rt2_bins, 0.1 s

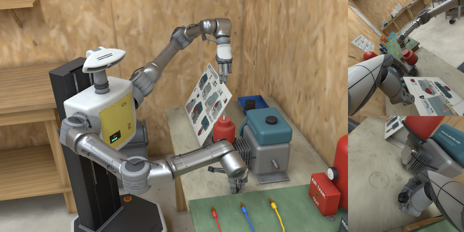R 698 14 21, 0 0 -100, -15 99 0, 26, tips 15 29 134, 25 73 135, 7 69 135, -11 44 68. L 461 372 328, 0 0 -100, -57 82 0, 65, tips 12 -10 134, 26 -91 135, 7 -91 135, -11 -44 71. Base. Camera 1143 -1070 1045, -48 72 -50, 85 53 -5

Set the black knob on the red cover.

0 128 128 134 128 128 128 229 128 129 128 128 128 128 128 128 128 128 128 128 128 128 128 128 128 128 94 128 128 128 128 128 128 128 128 128 128 128 128 128 128 128
